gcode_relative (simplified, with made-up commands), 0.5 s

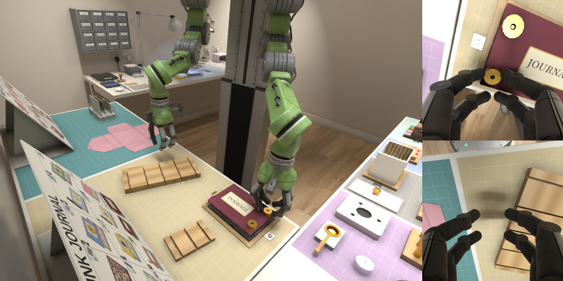R 454 -14 74, 0 0 -100, 22 98 0, 34, tips 18 -25 147, 18 25 147, -18 25 146, -18 -25 147. L 451 429 45, 0 -1 -100, 18 -98 1, 19, tips 19 17 146, 18 -18 146, -18 -10 143, -18 10 143. Base. Camera 937 581 518, -69 -53 -49, -63 78 5

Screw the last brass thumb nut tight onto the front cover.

T1 G91 G1 X0.0 Y0.0 Z0.0 A0.0 B0.0 C0.0 S34.3
T2 G91 G1 X6.0 Y14.4 Z0.4 A0.3 B0.1 C-62.1 S3.6
T2 M100 (thumb) 0.3 -5.5 -1.9
T2 M100 (index) 0.0 7.9 -3.4
T2 M100 (middle) 0.0 7.3 -2.5
T2 M100 (ring) 0.0 -7.2 -2.5
